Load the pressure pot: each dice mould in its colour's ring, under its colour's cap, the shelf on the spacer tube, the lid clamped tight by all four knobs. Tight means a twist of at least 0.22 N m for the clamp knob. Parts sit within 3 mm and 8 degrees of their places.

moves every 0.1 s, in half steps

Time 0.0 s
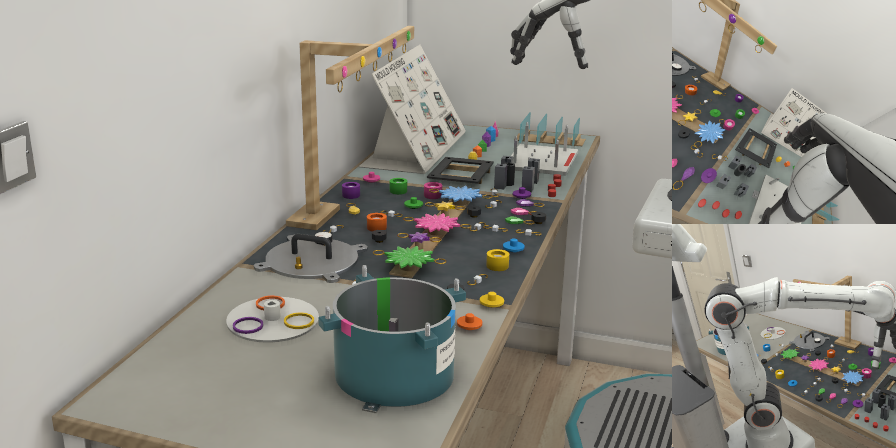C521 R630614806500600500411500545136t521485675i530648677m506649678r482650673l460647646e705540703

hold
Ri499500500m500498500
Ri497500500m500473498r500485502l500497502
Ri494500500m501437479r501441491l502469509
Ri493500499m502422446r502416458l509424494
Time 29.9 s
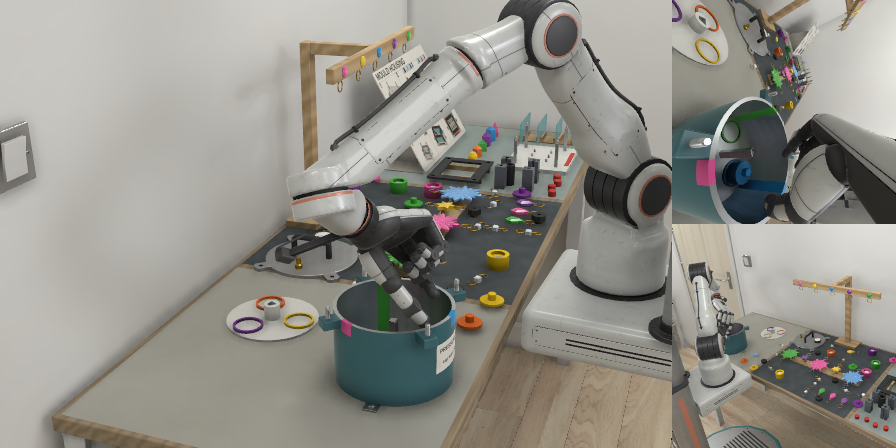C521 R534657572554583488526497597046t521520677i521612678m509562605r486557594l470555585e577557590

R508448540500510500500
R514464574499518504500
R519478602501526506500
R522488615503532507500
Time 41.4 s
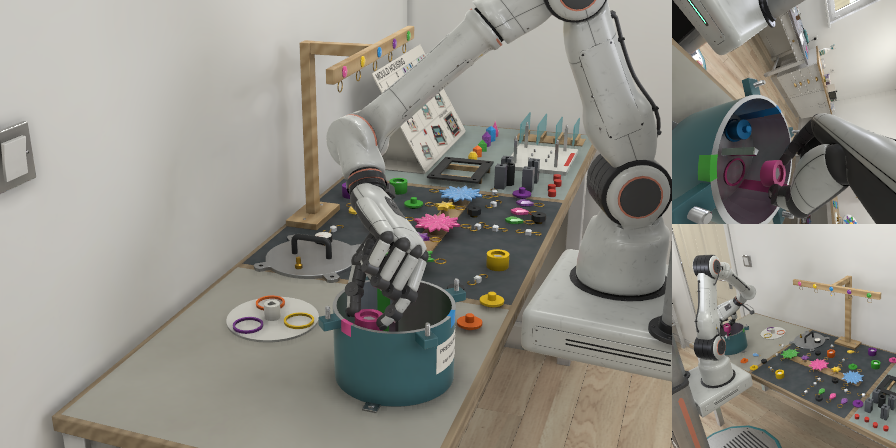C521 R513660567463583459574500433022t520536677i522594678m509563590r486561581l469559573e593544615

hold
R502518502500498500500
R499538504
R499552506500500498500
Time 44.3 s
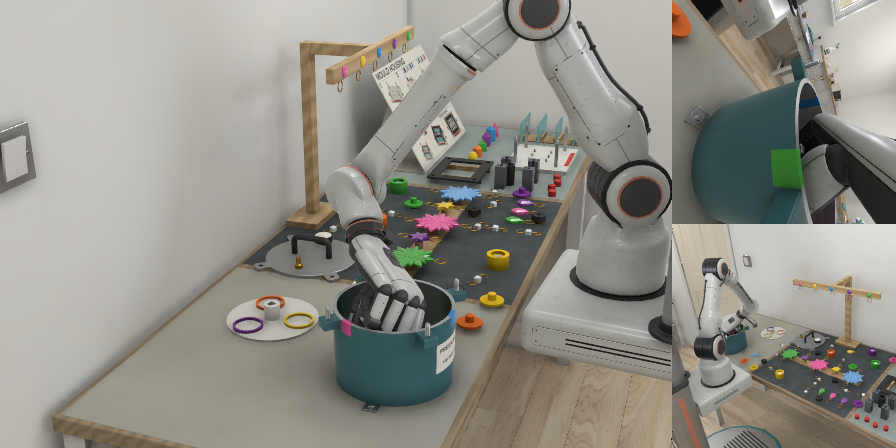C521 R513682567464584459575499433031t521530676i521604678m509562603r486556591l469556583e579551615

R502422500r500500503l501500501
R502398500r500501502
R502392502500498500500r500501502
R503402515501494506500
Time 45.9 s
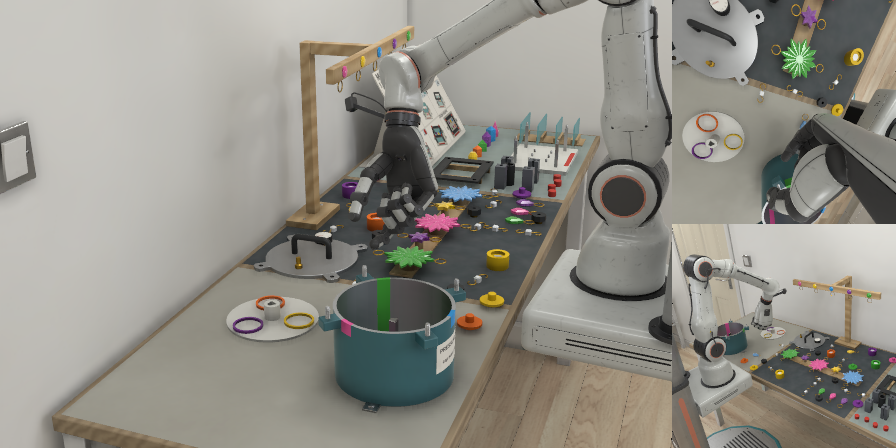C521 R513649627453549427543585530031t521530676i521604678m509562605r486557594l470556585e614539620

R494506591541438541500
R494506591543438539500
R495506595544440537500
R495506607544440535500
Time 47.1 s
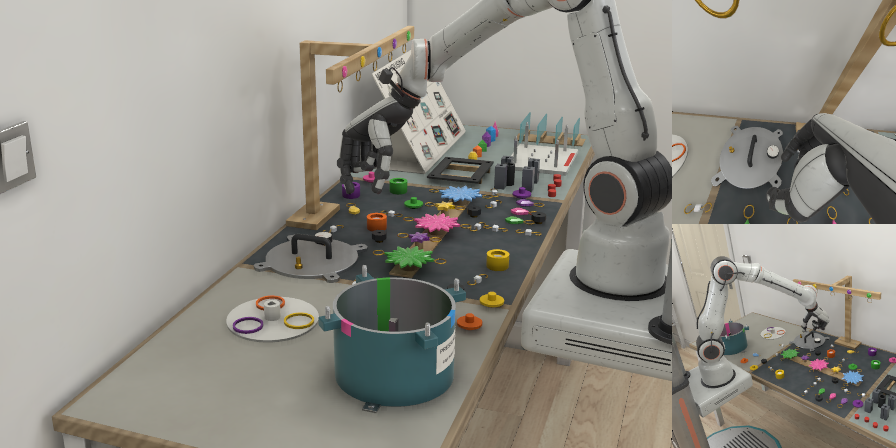C521 R513657708491592461423519561031t521530676i521604678m509562605r486557594l470556585e603546643

R512516655538474512500
R514516656539478510500
R514516654539480508500
R516516654539480508500
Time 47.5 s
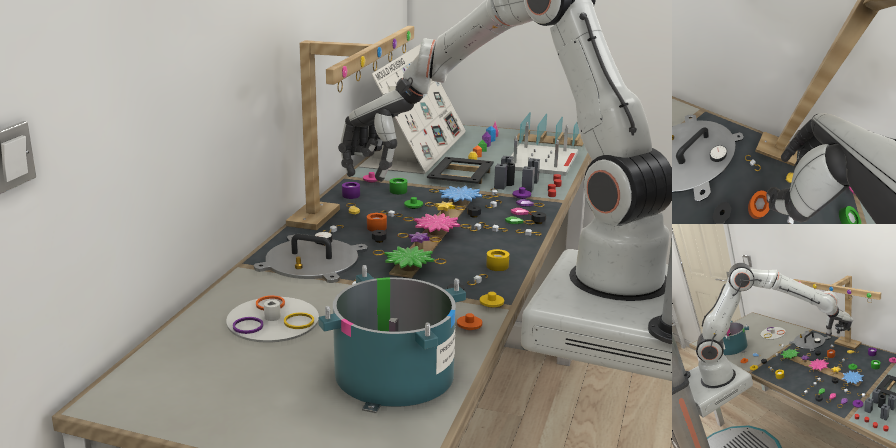C521 R515661743490598485412498548031t521530676i521604678m509562605r486557594l470556585e599555660

R516516654540480506500
R517518652542480504500
R517518652544478503500
R515520650547478499500
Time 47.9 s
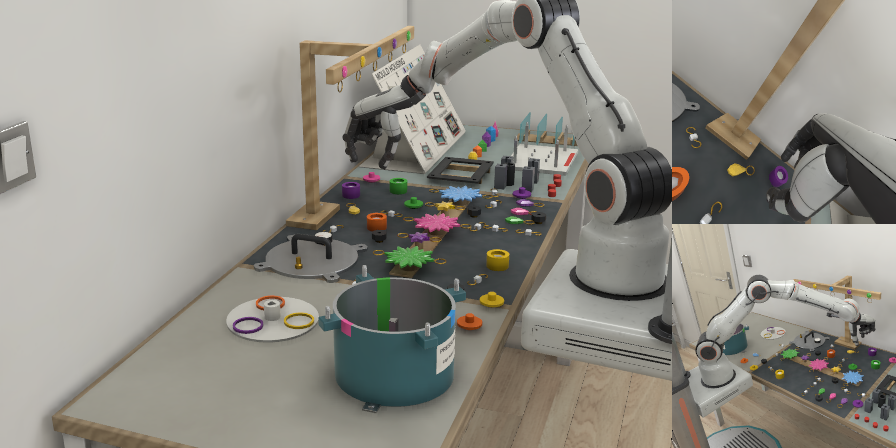C521 R517664773488599508406486532031t521530676i521604678m509562605r486557594l470556585e597569677

R515522652552476494500
R511530637554472486500
R508536624557470479500
R503546586547476481500
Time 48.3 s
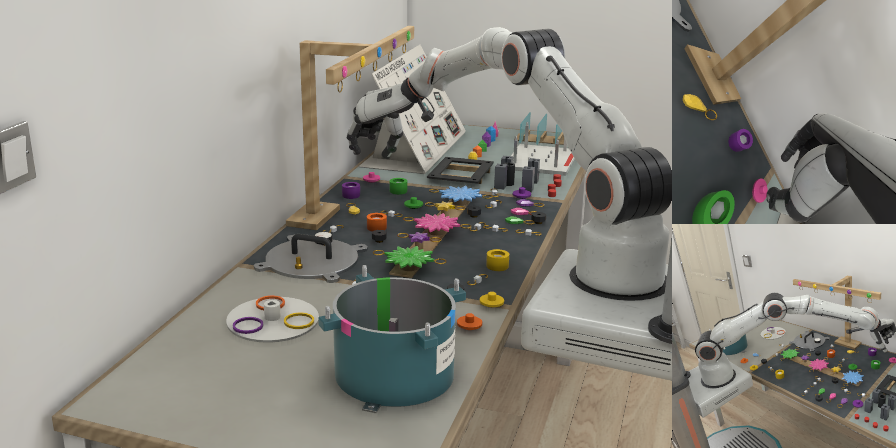C521 R520670806490591540401487507031t521530676i521604678m509562605r486557594l470556585e595590691

R499548545529486485500
R500534518516492493500
R499514506
R502502500
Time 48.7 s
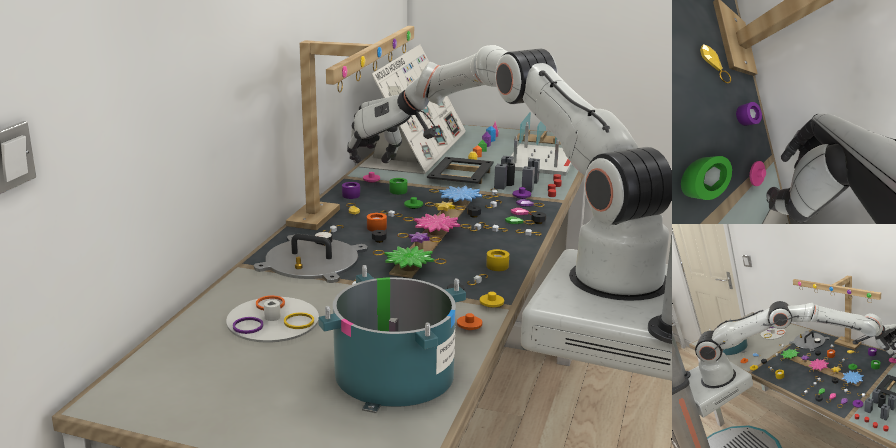C521 R520678816493583555400495495031t521530676i521604678m509562605r486557594l470556585e594598694

hold
hold
hold
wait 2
R499498496
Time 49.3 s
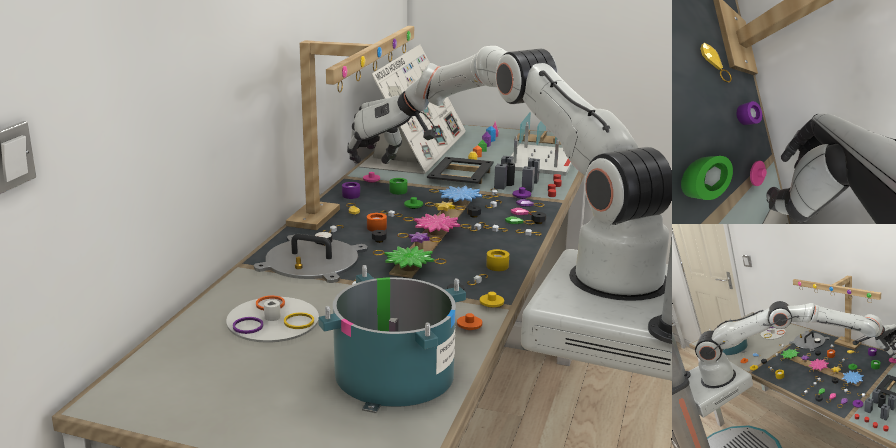C521 R520678816493583555400495495031t521530676i521604678m509562605r486557594l470556585e594598694

R499498494
hold
hold
hold
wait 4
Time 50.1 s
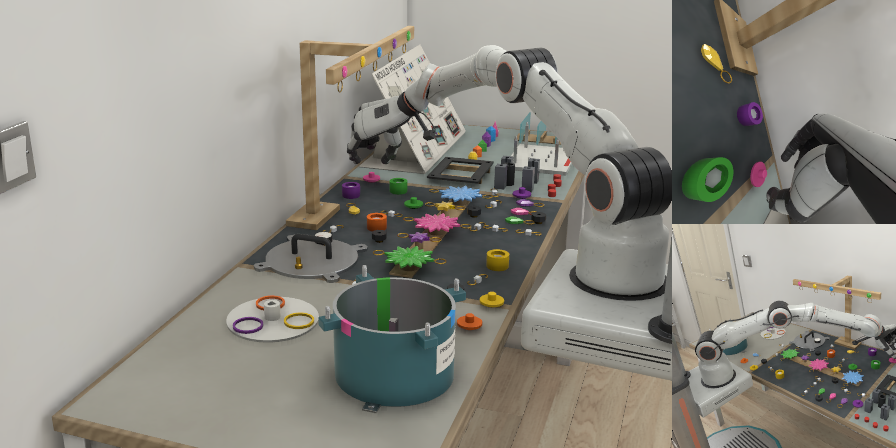C521 R520678816493583555400495495031t521530676i521604678m509562605r486557594l470556585e594597693

R500516498500502498500
R502534500t500506500i500494500
R500538498502500498500t500511500i500489500
R502524498t500511500i500489500
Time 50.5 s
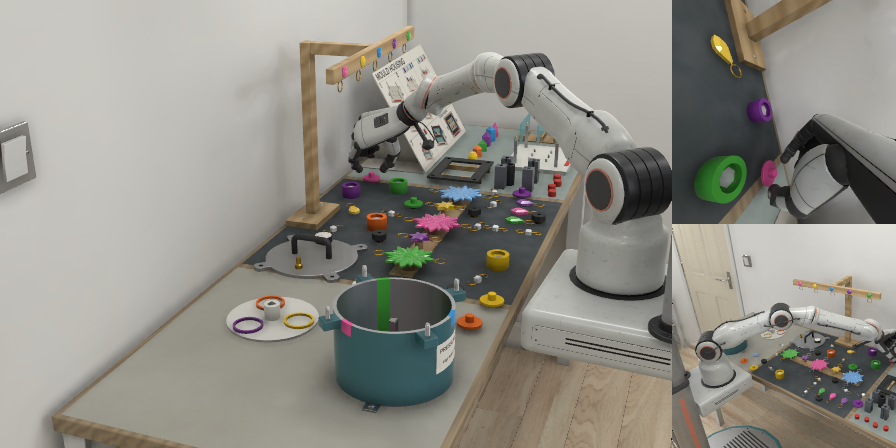C521 R520685816494583556400496495021t521537676i522597678m509562605r486557594l470556585e593600694

R501512496t500510500i500489500
Rt500509500i501489500
Rt500509500i501489500
Rt500508500i500495500
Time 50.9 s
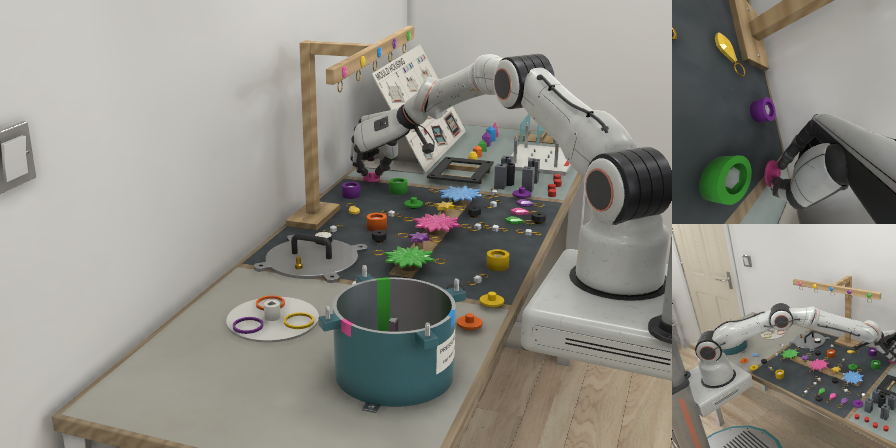C521 R520686816494583556400496495003t522549676i523584678m509562605r486557594l470556585e593600694

Rt500503500i500496500
R500498498t500499500i500499500
Rt500501499i501495498m500500497r500500498l500500498
Rm500500495r500500496l500500496
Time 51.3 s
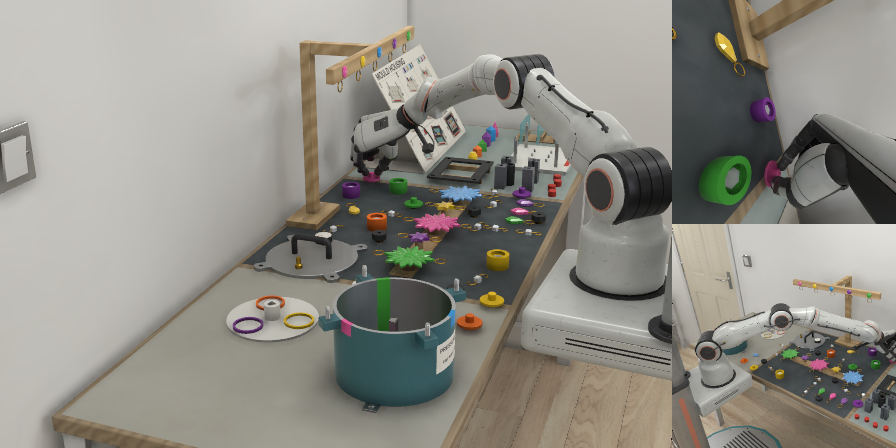C521 R520686816494583556400496495002t521549676i523582678m509562604r486557593l470556584e593601694

Rt500504499i500496499r500500496
Rm500500495r500500496l501501497
Rm500500496r500501497l500501497
Rr499501497
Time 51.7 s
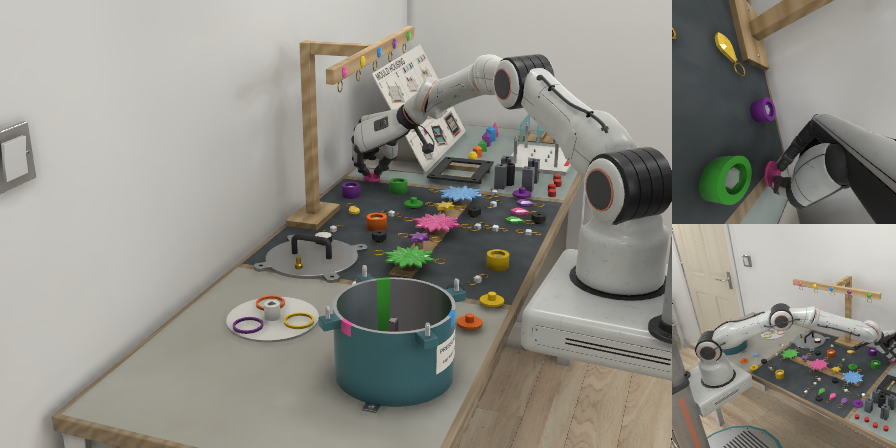C521 R520686816494583556400496495001t521550676i523582678m509562599r486557589l470556580e593601694

Rr499501498
hold
R500492498
R500466498
R503438495500502500500
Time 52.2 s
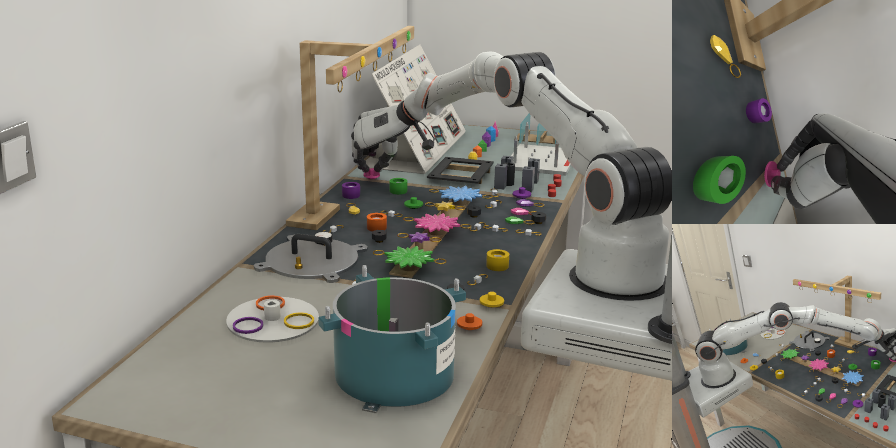C521 R520684816494583556400496495001t521550676i523581678m509562598r486558587l469557578e593599694

R517428477498512500500
R531432457494526499500
R536440440494534499500
R538448430495536497500t501504499i501497499m500500498r500501499l501500499
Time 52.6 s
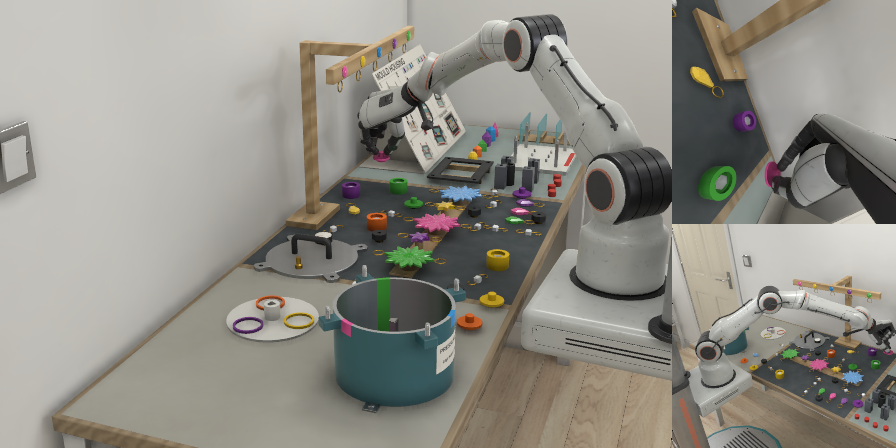C521 R526670809503584554401496512001t521550676i523581678m509562598r486558587l469557578e595580685

R536456423495534493500t501505499i501496499r500501498
R525458423496528491500m500500497l501501498
R519464426495524493500r500501498
R516468428495520493500
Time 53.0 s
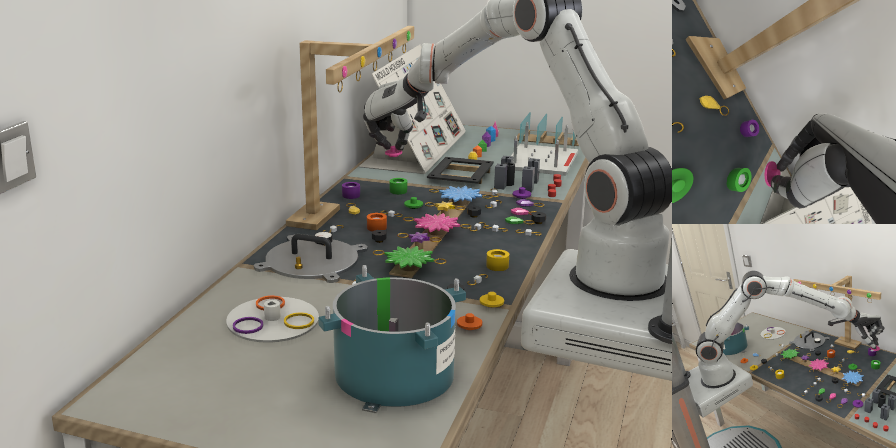C521 R533661791519585548406501535000t522550676i523581678m509563595r486559585l470558576e597563670

R512470427495520495500
R508472428495518495500
R506474428497516495500
R503474425500516498500
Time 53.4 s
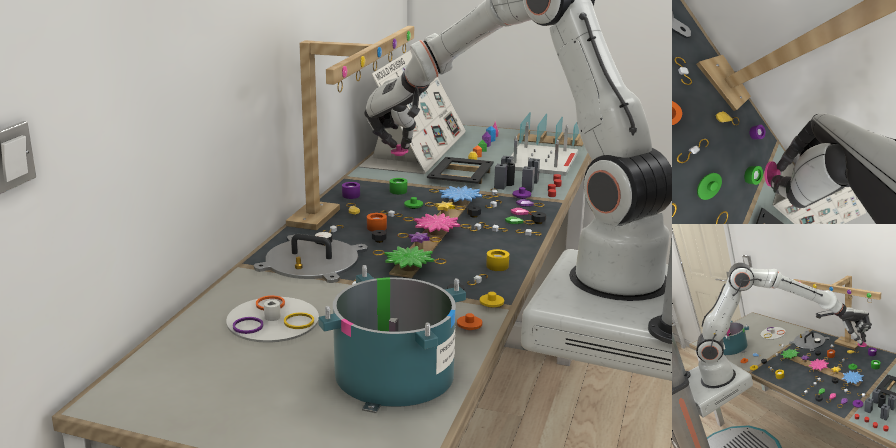C521 R535655775526586544411503546000t522550676i523581678m509563595r486559584l470558576e599553657

R499476422500516498500
R498478420501514496500
R496480416503518496500
R498482410502522498500
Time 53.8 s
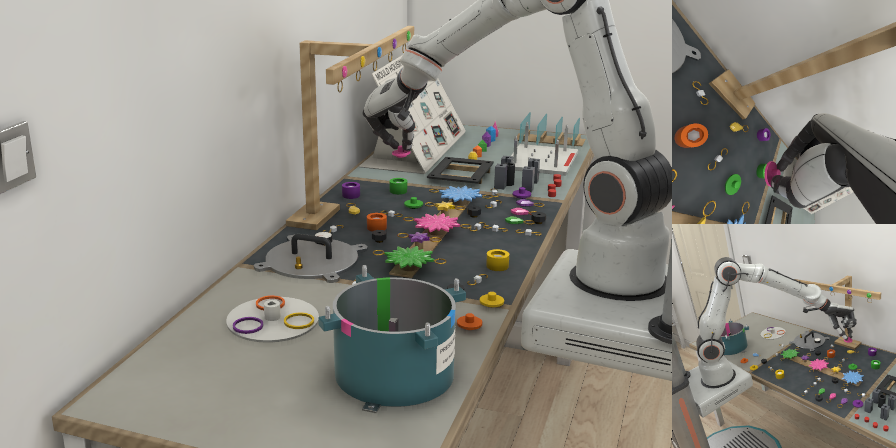C521 R535651760531585543417503555000t522550676i523581678m509563595r486559584l470558576e602547644

R497486404502528498500
R499490392502538498500
R500492380504548499500
R501496370506556499500
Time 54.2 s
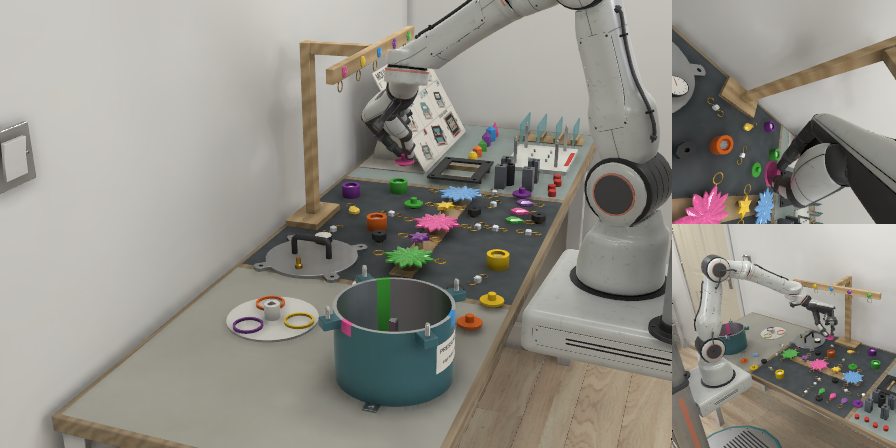C521 R536649736541584536434500575000t522550676i523581678m509563595r486559584l470558576e604543632

R503502364507562497500
R503504360503566496500
R503506360501566496500
R505508364498570498500
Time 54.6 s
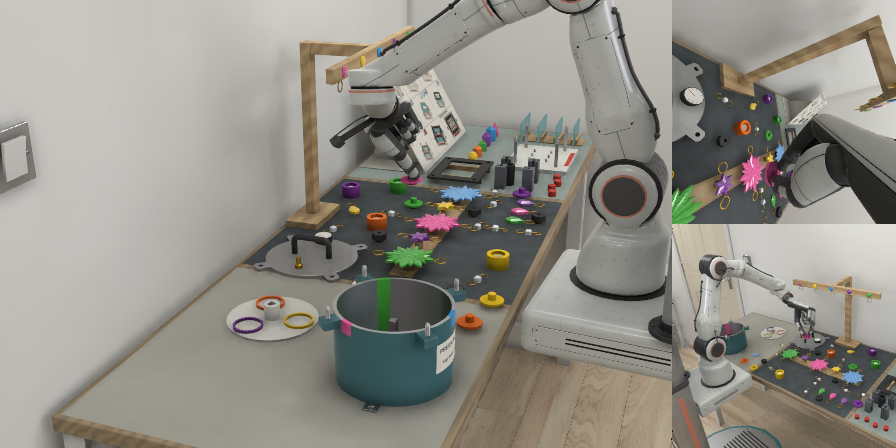C521 R538649702553583515481495598000t522550676i523581678m509563595r486559584l470558576e599543627

R505510362495574497500
R503510364495576497500
R500508367495576497500
R497506371494578499500
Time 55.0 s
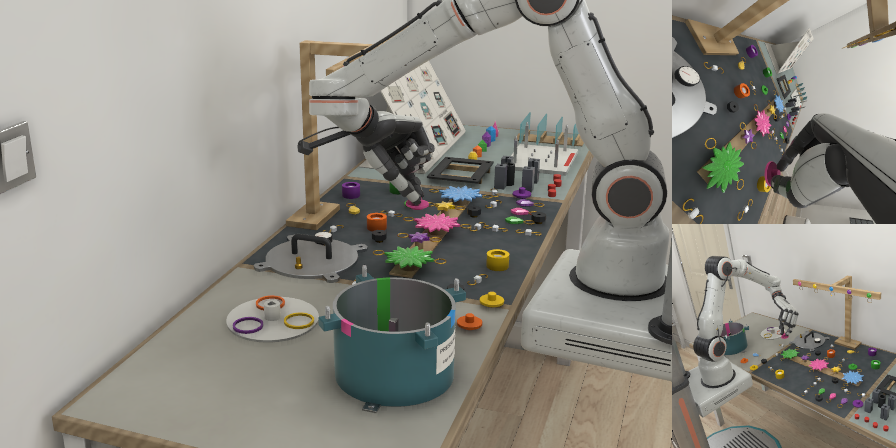C521 R538651671552584484536496593000t522550676i523581678m509563595r486559584l470558576e587547626

R497504373494578501500
R494502376494576501500
R492500378494578501500
R486498375494580499500
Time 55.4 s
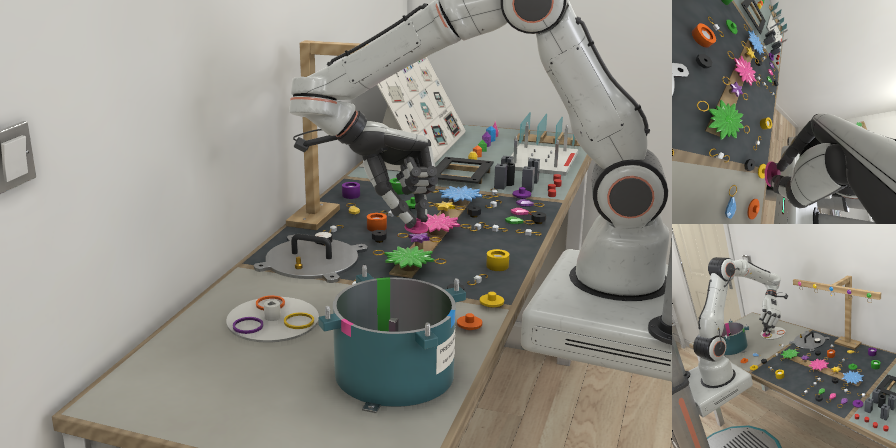C521 R536651646536585461576498565000t522550676i523581678m509563595r486559584l470558576e582550625

R482494374495576497500
R477488369495574497500
R472484364494572499500
R468482365494568499500
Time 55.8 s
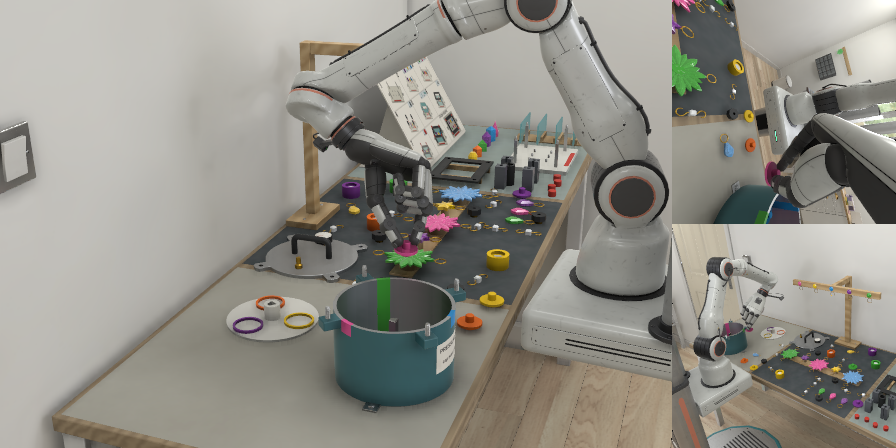C521 R529649613508584447600496509000t522550676i523581678m509563595r486559584l470558576e582550624

R465484367492566498500
R461486366494562501500
R459488365495562503500
R459494367495562503500
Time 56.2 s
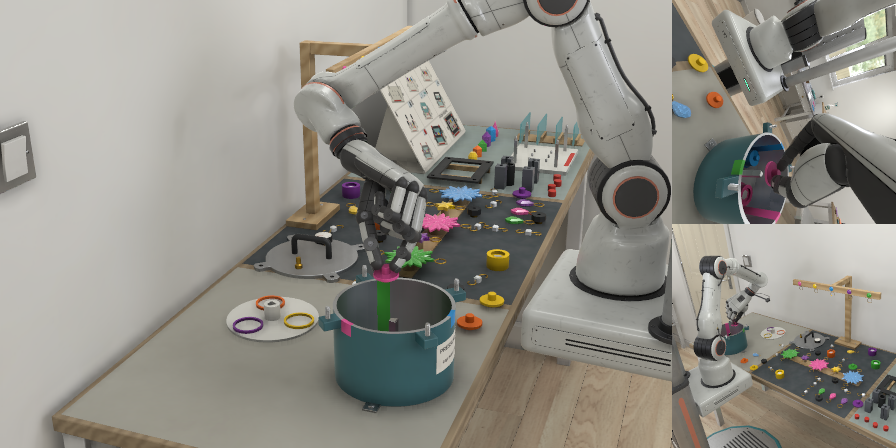C521 R519648584484584449593496464000t522550676i523581678m509563595r486559584l470558576e588547619

R462504382493556503500
R470522415493542503500
R482536447495528503500
R492550478
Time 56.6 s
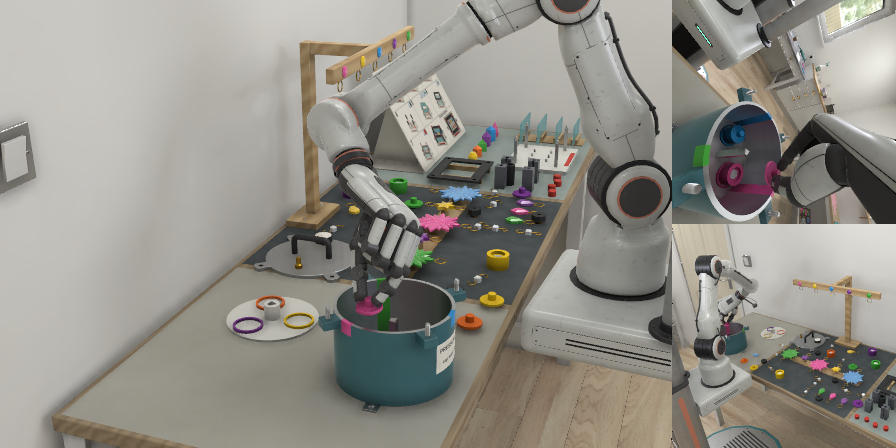C521 R513653568472584454581495441000t522550676i523581678m509563595r486559584l470558576e591545615

R499554496495504503500
R500540502
R502516502
hold
